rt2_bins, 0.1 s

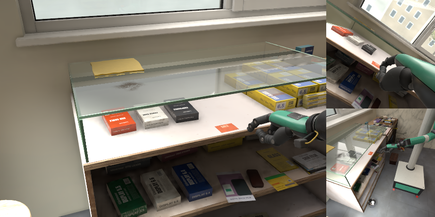R 248 -387 37, 0 -37 -93, -1 -93 37, 0, tips 44 96 117, 41 136 149, 8 50 80. Camera 775 187 497, -30 -86 -42, -94 34 -2

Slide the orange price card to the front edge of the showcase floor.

1 128 128 128 128 128 128 255 128 128 128 128 128 128 128 128 128
